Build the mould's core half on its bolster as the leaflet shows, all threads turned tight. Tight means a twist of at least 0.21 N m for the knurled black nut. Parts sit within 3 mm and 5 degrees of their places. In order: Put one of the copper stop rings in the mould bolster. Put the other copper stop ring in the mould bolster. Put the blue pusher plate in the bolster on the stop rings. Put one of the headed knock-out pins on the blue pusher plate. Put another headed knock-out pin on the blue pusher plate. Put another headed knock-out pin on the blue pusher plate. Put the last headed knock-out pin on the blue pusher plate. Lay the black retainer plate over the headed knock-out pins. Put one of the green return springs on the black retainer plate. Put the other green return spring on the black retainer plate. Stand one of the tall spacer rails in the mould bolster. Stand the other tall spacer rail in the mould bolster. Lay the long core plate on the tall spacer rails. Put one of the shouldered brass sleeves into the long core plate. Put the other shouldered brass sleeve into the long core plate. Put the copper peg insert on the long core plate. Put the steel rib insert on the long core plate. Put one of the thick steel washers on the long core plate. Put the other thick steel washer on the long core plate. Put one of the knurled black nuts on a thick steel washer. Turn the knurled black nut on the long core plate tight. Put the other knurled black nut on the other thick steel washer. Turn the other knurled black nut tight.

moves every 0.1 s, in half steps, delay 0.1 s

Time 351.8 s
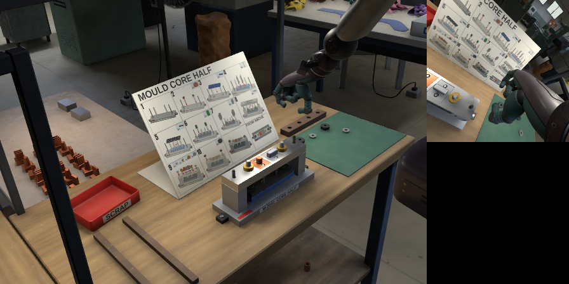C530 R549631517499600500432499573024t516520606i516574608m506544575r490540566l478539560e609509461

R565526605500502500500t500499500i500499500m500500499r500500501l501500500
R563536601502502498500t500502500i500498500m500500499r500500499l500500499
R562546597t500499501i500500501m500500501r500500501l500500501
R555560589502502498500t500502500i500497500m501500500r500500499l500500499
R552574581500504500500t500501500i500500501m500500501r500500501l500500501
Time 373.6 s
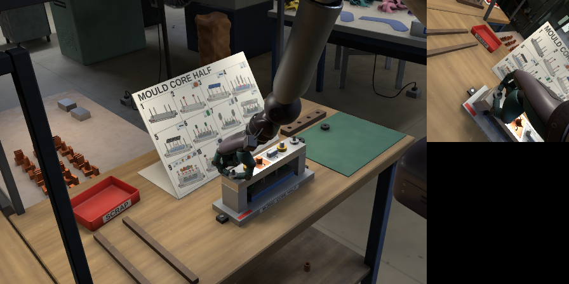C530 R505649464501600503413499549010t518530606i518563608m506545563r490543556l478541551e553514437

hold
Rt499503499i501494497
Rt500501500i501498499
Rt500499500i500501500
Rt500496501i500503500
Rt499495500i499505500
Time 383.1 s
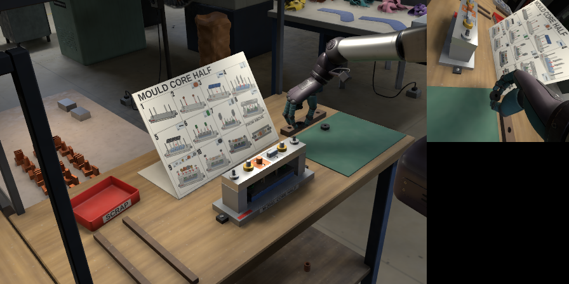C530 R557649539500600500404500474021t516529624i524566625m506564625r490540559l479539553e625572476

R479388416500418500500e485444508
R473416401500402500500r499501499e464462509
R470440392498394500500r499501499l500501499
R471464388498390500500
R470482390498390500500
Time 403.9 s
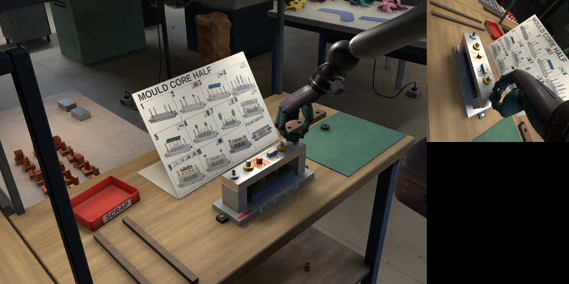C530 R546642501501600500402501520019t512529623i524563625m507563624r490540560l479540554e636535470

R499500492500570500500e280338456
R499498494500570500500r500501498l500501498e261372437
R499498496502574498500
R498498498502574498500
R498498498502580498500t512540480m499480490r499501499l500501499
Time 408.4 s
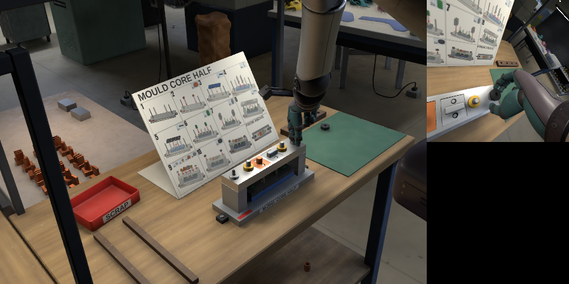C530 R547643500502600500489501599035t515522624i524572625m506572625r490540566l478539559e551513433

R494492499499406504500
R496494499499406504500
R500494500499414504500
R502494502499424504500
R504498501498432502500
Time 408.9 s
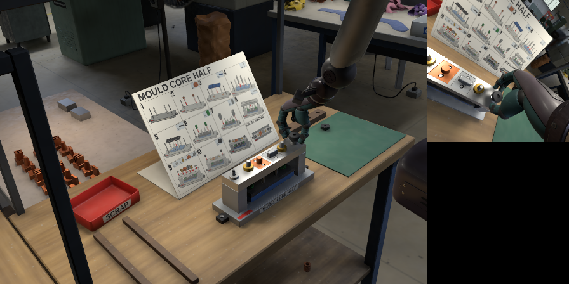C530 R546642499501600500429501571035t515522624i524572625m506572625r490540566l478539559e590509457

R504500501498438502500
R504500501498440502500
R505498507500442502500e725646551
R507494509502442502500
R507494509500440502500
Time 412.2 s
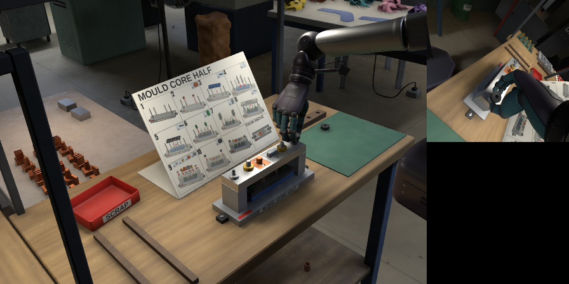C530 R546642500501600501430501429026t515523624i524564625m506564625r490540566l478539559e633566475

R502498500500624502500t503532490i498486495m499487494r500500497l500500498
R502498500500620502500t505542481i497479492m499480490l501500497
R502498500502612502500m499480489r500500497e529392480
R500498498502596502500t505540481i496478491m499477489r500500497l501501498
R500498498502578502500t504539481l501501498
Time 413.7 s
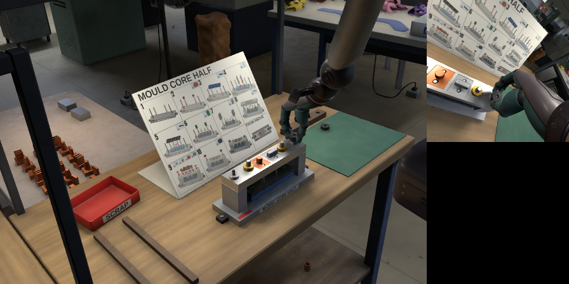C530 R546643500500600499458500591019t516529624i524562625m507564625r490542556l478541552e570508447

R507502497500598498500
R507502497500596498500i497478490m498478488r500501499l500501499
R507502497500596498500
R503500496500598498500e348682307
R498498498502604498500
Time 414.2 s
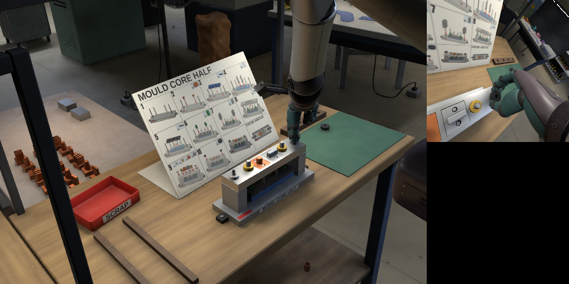C530 R547643500499600499531501595019t517528624i528560625m511564625r490543555l478542551e532529411

R498498498502614498500i492481492
R500498498502622498500
R502498498500626498500m494476488
R505500497500628498500
R505500497498628500500t508539481i497478491
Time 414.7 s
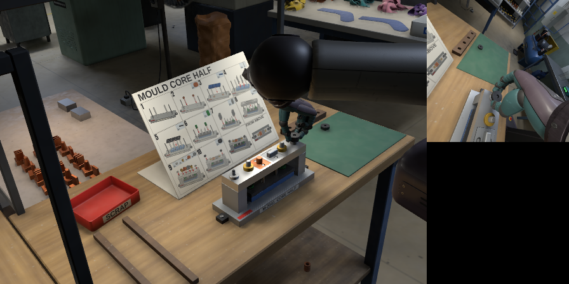C530 R546643501500600501594500534019t517530624i522563625m503564625r490543555l478542551e524560405

R505500495498628500500
R505498497498628502500t501538481i498476489m503480490
R503498496498604502500
R504498499498564502500t498538481m504484492
Rt499538481m505488494
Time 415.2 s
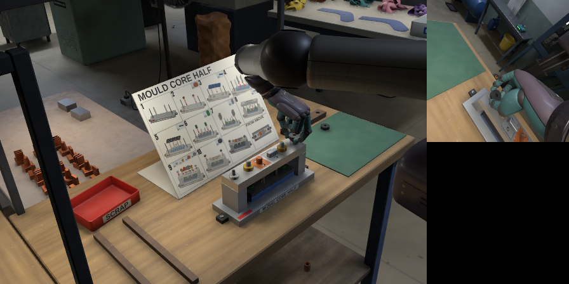C530 R546643500501600501588500453014t518530623i530560625m501558623r490543555l478542551e530562427

Rm504486493
R506498501
hold
R506498501500496500500t501521493i492488496m501491496
R506498499500490500500t501500500i500501500m501500500
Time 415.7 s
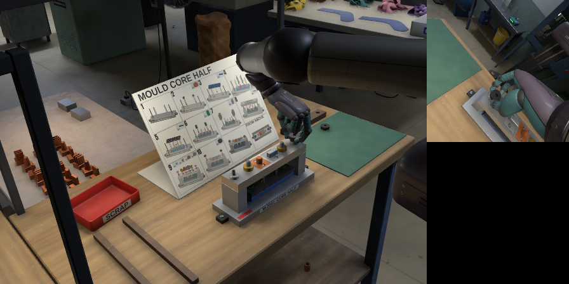C530 R546643500500600500587500450015t516530623i531560625m504561624r490543555l478542551e531562428

R506498499500466500500t501498500i501502500m501502500e485512463
R506500501500426500500t501496499i502503499m500504500
R504500501500394500500t500493499i500510499m501510500r500499502l500499501
R502498500500376500500t499493500i497510500m501511500r500499503l501497503e464486379
R502498500500372500500t498495501i495507501m502509500r500498507l501498506
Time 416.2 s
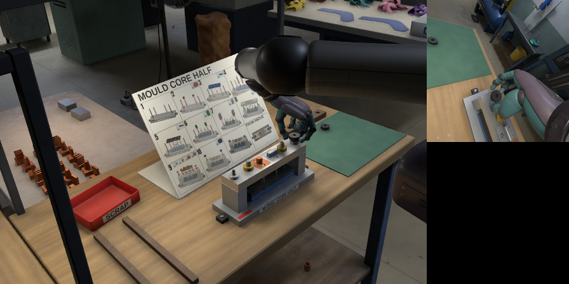C530 R546643500499600500600501504032t516522623i531569624m505570624r490542557l478541552e525562413

R504498501502370498500t499499501m501502501r500500505l501499504
R504498499502370498500t499501501i496500501m501498501r500499503l500500502
R502498498502370500500t500502500i496500500r500500502l500500502
R504498499502378500500r500500502
R506500499502392500500r500500502
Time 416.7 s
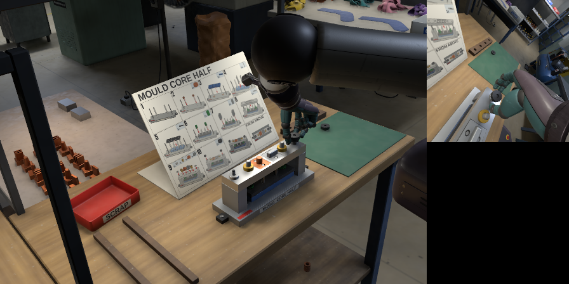C530 R546643500500600499552501585035t515522624i524572625m506571625r490541563l478540557e525543402

R506500499502406498500r500500502l500500502
R502498498502412500500r500500502
R498494500502412500500r500500502e664380673
R496490501502412502500l501500501
R496492499499410504500
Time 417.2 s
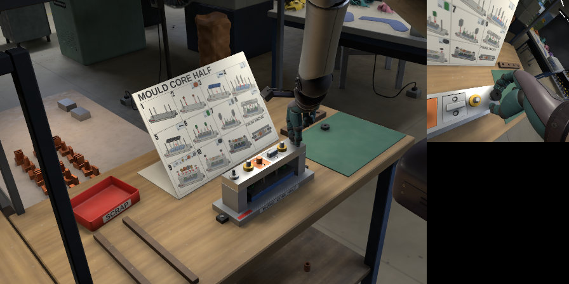C530 R547643500502600500485500599034t515522624i524572625m506571625r490541566l478540559e554512436

R496494499499406504500
R500496500497404504500
R502496500499412504500
R504496501500422502500
R504500499498430502500
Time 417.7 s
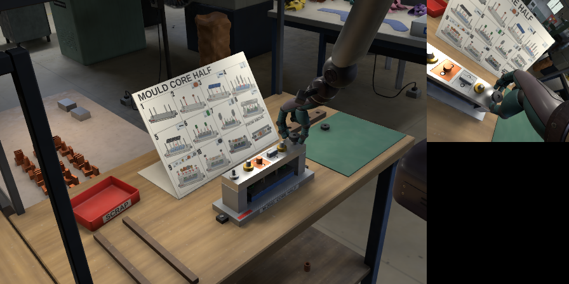C530 R546643500501600500426500567034t515522624i524572625m506571625r490541566l479540559e594510459

R504502499498432500500
R505500505500434500500e736640560
R507496509500434502500e710668540
R507494509500434502500e665674521
R506496503498422502500e610676511
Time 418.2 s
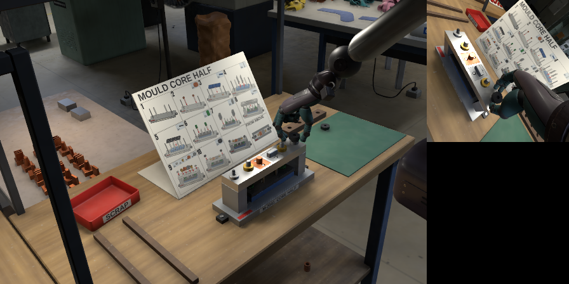C530 R546643500501600500402501522034t515522624i524572625m506571625r490541566l479540559e637537470

R502498498500402502500
R502498498498386502500
R501500496498376502500
R499500496498372500500
R499500494500370500500e382540532
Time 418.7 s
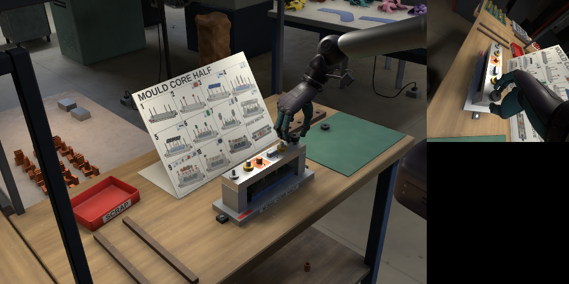C530 R546643501500600500418500442034t515522624i524572625m506571625r490541566l479540559e637564474

R499498496500390500500
R499498496500432498500
R501498496500470498500
hold
hold
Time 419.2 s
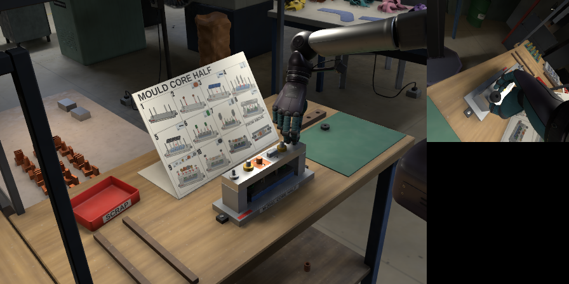C530 R546643500500600500456500410034t515522624i524572625m506571625r490541566l479540559e624567477

hold
R498498498500502500500t500504500i500496500m500495500
R498498498500504500500
R500498498500506500500m500495500
R502498498500508500500t499503500i500496500m500494499
R502498498500512500500t499498500i500496500m500495500
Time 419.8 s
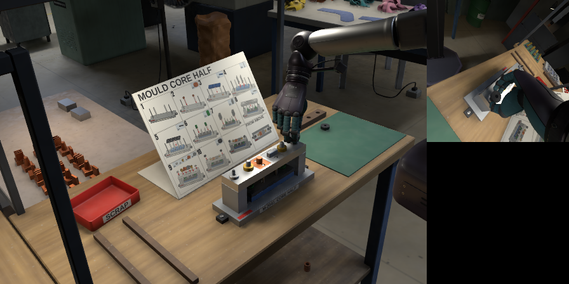C530 R546643500500600500454500411027t516525624i524568625m506566626r490541566l479540559e624567477

R500498498500522500500m500499500
R500500498500556500500i500496500e556498488
R502500500500592500500t501508499m500495498
R504500501500616500500t502524494i499491497m499488495r500500498l500500498e603470473
R502496498502624500500t505537485i497484493m499482491r500500497
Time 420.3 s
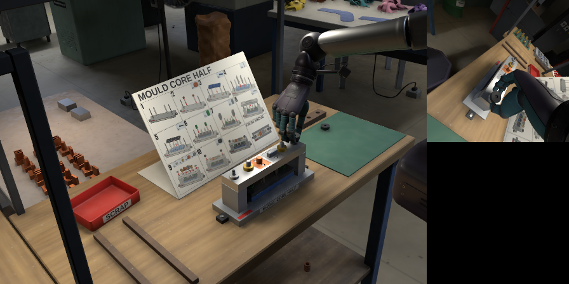C530 R546643500501600500424501435024t514525624i524564625m507564625r490541566l479540559e637564474

R500498498502620502500t506541481i497479491m498478489l501500497e565420474
R501496496502614502500r500500497
R501496496500600502500t506540481i497478491m501479490r500500497l501501498
R497498493500584502500i495476490m505487494l500500498
R497500491500572502500r500500497l500500498
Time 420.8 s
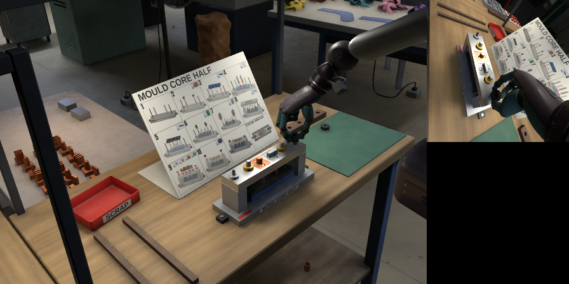C530 R546643501501600500401501516015t512531623i527564625m505558623r490541561l479540556e639539470

R499500482500566500500
R498498486500566500500t512537481m499485492r500501497l500501498
R498498490500568500500t516535482m499482491l500501498
R499496492500570498500t514535483i491484494r500501498l500501498
R497496491500574498500
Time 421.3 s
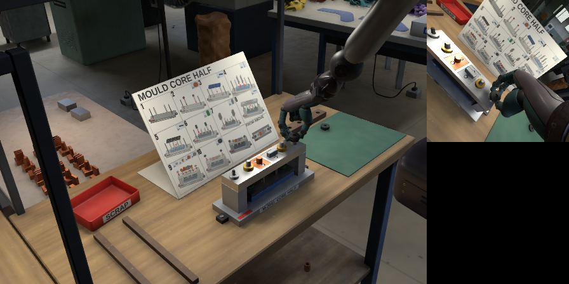C530 R547643501499600499422500563011t505534622i530560624m508560624r490541558l478541553e596511460

R497498491501582496500r500501498l500501498
R497498491501592496500t514534483i493480491
R497498491503596496500
R497500491502594498500
R496500489500590498500
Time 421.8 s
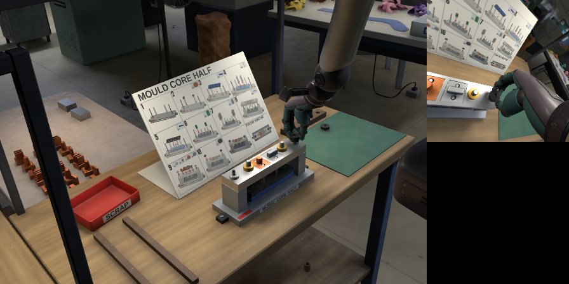C530 R547643501500600500478500598010t505536621i525563625m508558624r490542556l478542551e556511437

R493498491500590498500
R489496492500590500500t514529486i496479491m497485492r499501500e340666301
R485494494502592500500e379690326
R482492497502602500500t514531484i495476491m498486494e424688377
R484492500502614500500
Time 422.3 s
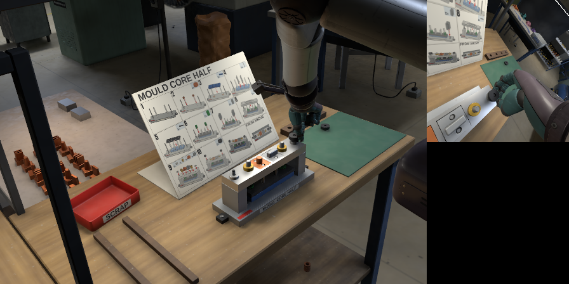C530 R548643500500600499546501589002t505541619i525563625m507552621r490543556l478542551e525543402

R484494502502624498500
R484494502502626498500t515528485i501477491m500486492
R486496502500626498500
R486496502500626500500i502477491m500483490
R485496504500626502500t517526486
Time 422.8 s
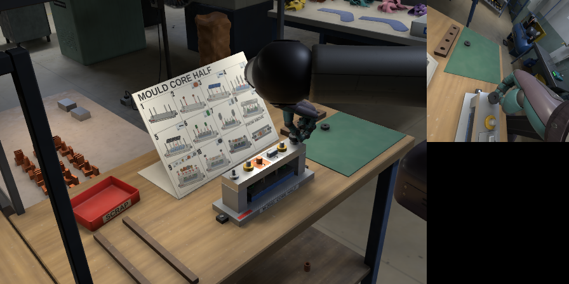C530 R548643499501600501599499514000t501548617i517559625m505552624r490543556l478542551e525562412

R487496504500620502500i501477490m499481489
R485498506498584502500t516523488i495478490m498478487e531510588
Rm497476487
hold
Rt516520489i494481491m497474486
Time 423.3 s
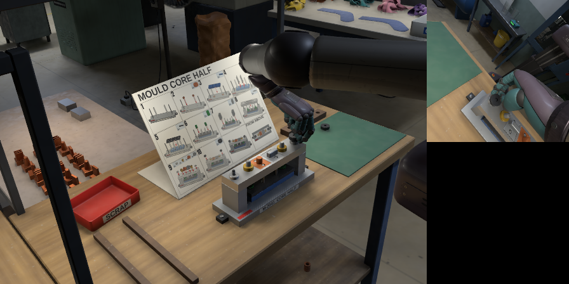C530 R548643500502600500587498450000t503556615i525553624m507557626r490543556l478542551e531564428

R485498504
R487498504t515518490m497476487
R492498499500498502500t512507497i496488494m497482490r500499502l500499501
R499494496500500500500t507484506i499505499m499500496r500499504l501499503
R499486496t507468509i501514500m499513499r501497507l501498508
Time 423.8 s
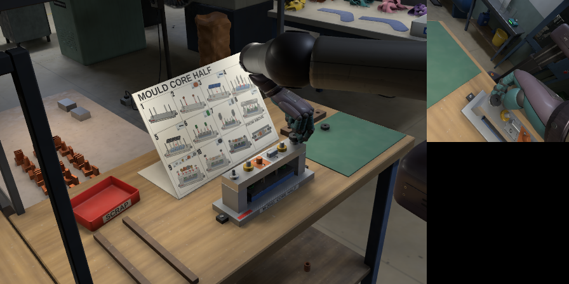C530 R549643500502600500586498450000t504558615i523553625m510557627r490542557l478541551e531564428

R496478497t507463509i502519500m497515499r500498508l501498505
R491472503t509458509i501516501m499511500l500499503
R488470510502498502500t514458508i500507501m499504500l500500502
R491482509500498502500t517470503m499501500l500500502
R494488501499498504500t505499500r500500501
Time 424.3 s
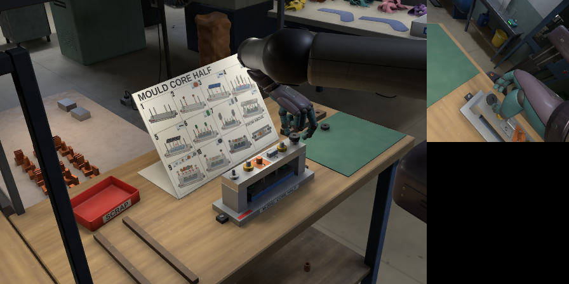C530 R547638500502600500586498450043t515513625i524572625m507571625r490540565l478539558e531561428

R494492497t499511500
Rt496514500l501500501
Rt498509500
Rt499504500
hold
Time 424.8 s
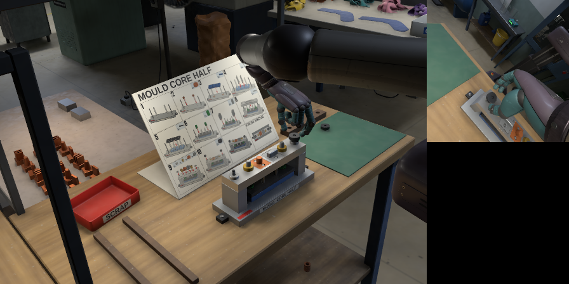C530 R546637500500600500587500450035t515522625i524572626m506571625r490540566l479539559e531560428

hold
hold
R504496499
hold
hold
R504498501
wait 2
R504498499500478500500
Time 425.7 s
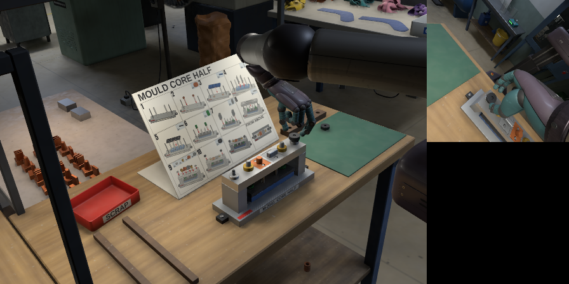C530 R546637500500600500587500450034t515522625i524572626m506571625r490540566l479539559e531560428

R502500498500454500500e481506453
R502498498500422500500
R502498498500400500500
R502500498500386500500
R502498498502382500500e479474389
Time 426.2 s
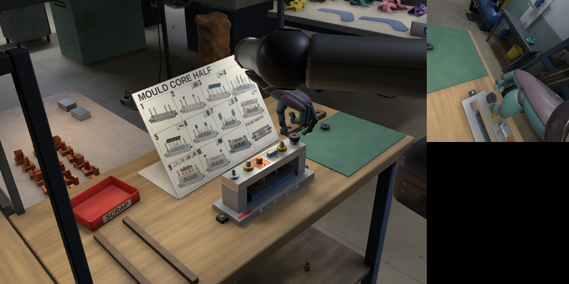C530 R546637500500600500600500496034t515522625i524572626m506571625r490540566l479539559e525559412

R502498498502380500500
R504496499502380498500
R504496499502380498500
R504498499502384498500
R506500499500394500500
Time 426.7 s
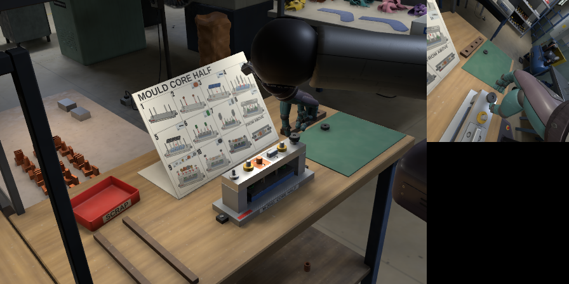C530 R546637500500600499564500577034t515522625i524572626m506571625r490540566l479539559e525542399

R506500499500406500500
R506498499500414500500
R502496500502416500500
R498494500502418502500
R496492501502416502500e676432648
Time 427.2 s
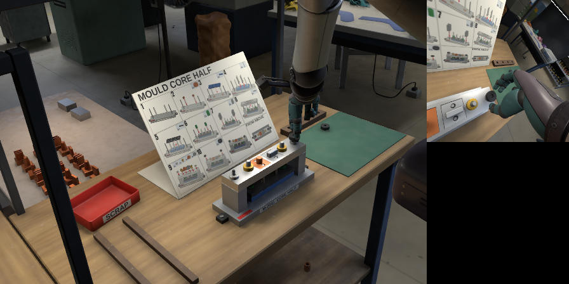C530 R547638500502600499499501600034t515522625i524572626m506571625r490540566l479539559e553509430

R496492499499414504500e678460633
R498494500499410504500
R500496500499410504500
R502498500500414502500
R504500499498418502500
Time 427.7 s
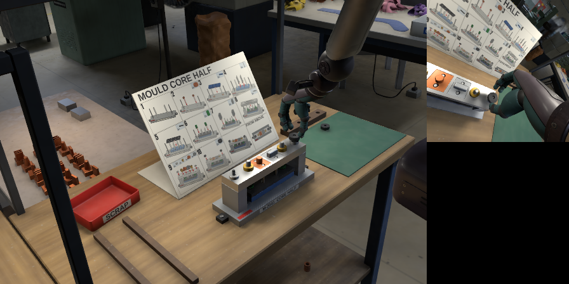C530 R546637500501600500437501578034t515522625i524572626m506571625r490540566l479539559e592505455

R506502499498420502500
R507498505500422502500e738632571
R507496507500422502500e711658551
R505496505500414502500e667680536
R504498501498400502500
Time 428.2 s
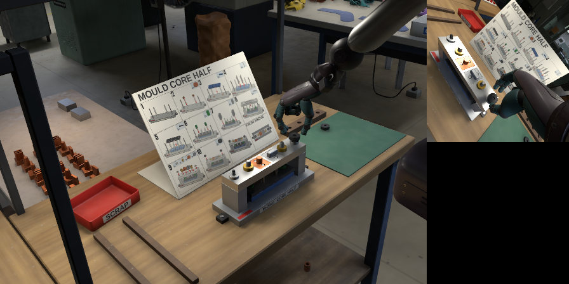C530 R546637500501600501404501527034t515522625i524572626m506571625r490540566l479539559e636531468

R504498501498388502500
R502498498498382502500
R501500496498380500500
R499502496498378500500
R497504495498390500500
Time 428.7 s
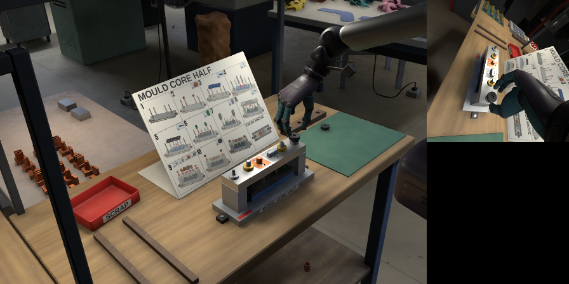C530 R547637501500600501416501445034t515522625i524572626m506571625r490540566l479539560e636558474

R497510495498410500500e410532521
R499518496500440500500e431528512
R501530496500468498500
R501526496
R501518496
